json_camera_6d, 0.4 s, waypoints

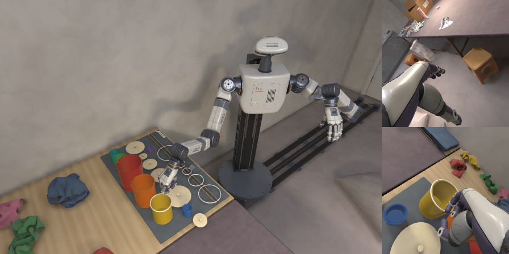R -107 330 1377, 4 78 62, -67 48 -57, 6, tips 17 32 107, 18 62 108, 6 43 74, -10 40 66, -21 39 60. L 716 28 1411, 2 78 62, -4 -62 78, 96, tips 15 12 123, 21 -106 124, 4 -106 125, -13 -107 122, -28 -104 102. Base. Camera 1253, -2 -78 -62
{"right": {"position": [-0.107, 0.330, 1.377], "rotation": [0.743, 0.392, -0.543, -0.668, 0.484, -0.565], "gripper": 0.006, "thumb": [0.017, 0.032, 0.107], "index": [0.018, 0.062, 0.108], "middle": [0.006, 0.043, 0.074], "ring": [-0.010, 0.040, 0.066], "little": [-0.021, 0.039, 0.060]}, "left": {"position": [0.716, 0.028, 1.411], "rotation": [-0.999, 0.042, -0.022, -0.043, -0.620, 0.784], "gripper": 0.096, "thumb": [0.015, 0.012, 0.123], "index": [0.021, -0.106, 0.124], "middle": [0.004, -0.106, 0.125], "ring": [-0.013, -0.107, 0.122], "little": [-0.028, -0.104, 0.102]}, "base": [0.000, 0.000, 0.000]}

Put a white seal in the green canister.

{"right": {"position": [-0.010, 0.288, 1.508], "rotation": [0.808, 0.350, -0.475, -0.589, 0.516, -0.622], "gripper": 0.006, "thumb": [0.017, 0.032, 0.107], "index": [0.018, 0.062, 0.108], "middle": [0.006, 0.044, 0.073], "ring": [-0.010, 0.040, 0.066], "little": [-0.021, 0.039, 0.060]}, "left": {"position": [0.716, 0.027, 1.411], "rotation": [-0.999, 0.042, -0.022, -0.043, -0.619, 0.784], "gripper": 0.096, "thumb": [0.015, 0.012, 0.123], "index": [0.021, -0.106, 0.124], "middle": [0.004, -0.106, 0.125], "ring": [-0.013, -0.107, 0.122], "little": [-0.028, -0.104, 0.102]}, "base": [0.000, 0.000, 0.000]}
